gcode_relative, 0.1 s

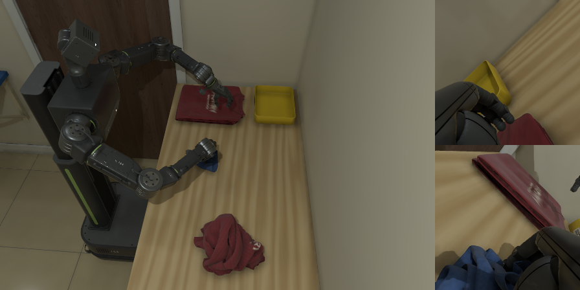R 514 37 28, 0 8 -100, 0 100 8, 45, tips 13 -12 103, 18 47 106, 4 44 103, -10 43 99, -22 44 90. L 575 264 133, 0 0 -100, -100 0 0, 37, tips 13 -15 104, 17 -64 105, 3 -64 105, -10 -64 103, -23 -67 91. Base. Camera 641 -968 1265, -5 65 -76, 100 8 1

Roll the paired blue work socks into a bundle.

T1 G91 G1 X0.0 Y0.0 Z0.0 A0.0 B0.0 C0.0 S40.9
T1 M100 (index) 0.1 -1.3 -0.8
T2 G91 G1 X0.0 Y0.0 Z0.0 A0.0 B0.0 C0.0 S37.1
